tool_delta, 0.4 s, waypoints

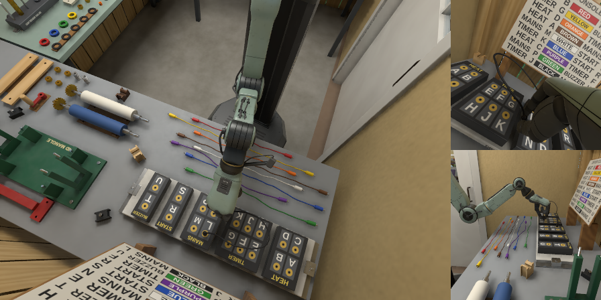R 28 738 121, 4 99 -16, -40 -13 -90, 0, tips 20 42 148, 22 69 150, 8 54 76, -14 52 68. Base. Camera 852, 2 91 41, 100 -2 0

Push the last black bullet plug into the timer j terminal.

R547512502511533496500t502513495i502486495m500500501r500499500 B500500500
